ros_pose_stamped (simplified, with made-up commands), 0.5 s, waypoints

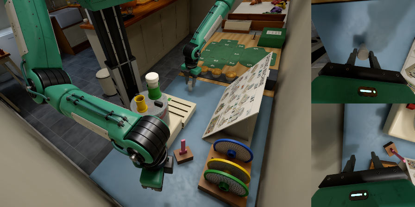R 620 -225 171, 0 0 -100, -70 71 0, 50. L 262 265 62, 0 0 -100, 99 13 0, 38. Base. Camera 778 -278 628, -64 34 -69, 58 81 -13
right_pose: {position: {x: 0.6199, y: -0.2251, z: 0.1713}, orientation: {x: -0.379, y: 0.925, z: -0.002, w: 0.000}}
right_gripper: {position: 0.0501}
left_pose: {position: {x: 0.2617, y: 0.2646, z: 0.0621}, orientation: {x: 0.659, y: 0.752, z: 0.000, w: 0.001}}
left_gripper: {position: 0.0375}
base: {forward: 0.0000, left: 0.0000, turn_left: 0.000}

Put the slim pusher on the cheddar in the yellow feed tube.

right_pose: {position: {x: 0.6200, y: -0.2249, z: 0.1714}, orientation: {x: -0.379, y: 0.925, z: -0.002, w: 0.000}}
left_pose: {position: {x: 0.2668, y: 0.2612, z: 0.0805}, orientation: {x: 0.659, y: 0.752, z: -0.001, w: 0.001}}
left_gripper: {position: 0.0244}
